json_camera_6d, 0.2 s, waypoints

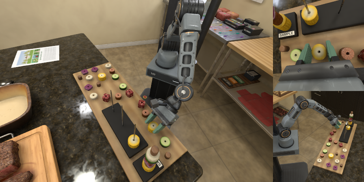R 69 147 557, -62 75 22, -56 -62 55, 43. Base. Camera 552, 5 -68 -74
{"arm": {"position": [0.069, 0.147, 0.557], "rotation": [-0.548, -0.218, -0.808, -0.558, -0.625, 0.547], "gripper": 0.043}, "base": [0.000, 0.000, 0.000]}

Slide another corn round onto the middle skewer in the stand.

{"arm": {"position": [0.068, 0.132, 0.542], "rotation": [-0.551, -0.210, -0.807, -0.557, -0.627, 0.544], "gripper": 0.040}, "base": [0.000, 0.000, 0.000]}
